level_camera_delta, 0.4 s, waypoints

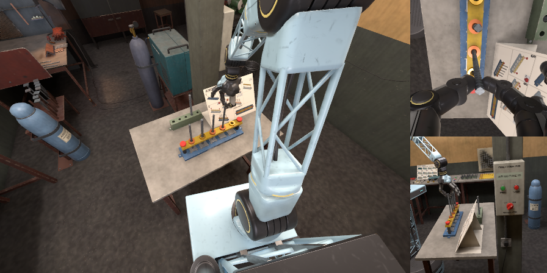R 117 599 652, -3 100 6, -48 -6 88, 6, tips 0 -16 175, 30 96 176, 0 14 178, -30 95 176. Camera 929, 0 82 58, 100 0 0

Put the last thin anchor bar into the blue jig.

R500550500500500500494t500525487i500500500m500462477r500500500
